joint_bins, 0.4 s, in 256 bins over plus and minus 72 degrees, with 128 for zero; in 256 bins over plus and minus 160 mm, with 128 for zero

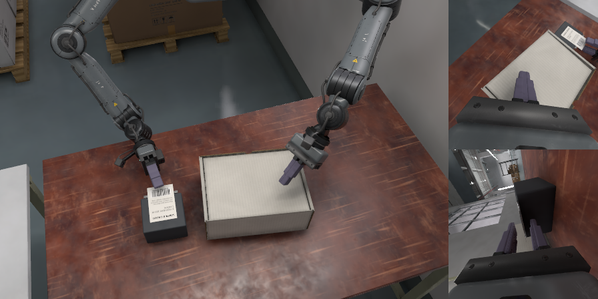R joints 46 51 -103 86 51 -13 -21, 603 -271 75, 96 26 -10, -10 -1 -99, 30. L joints 89 30 -106 72 -29 13 -97, 698 78 186, 39 -59 -71, -83 -55 0, 0. Torso joints 441. Base. Camera 1238 -159 1102, -58 8 -81, 14 99 0

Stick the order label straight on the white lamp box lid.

128 128 128 128 128 128 128 8 128 128 128 128 128 128 128 0 128 128 128 128
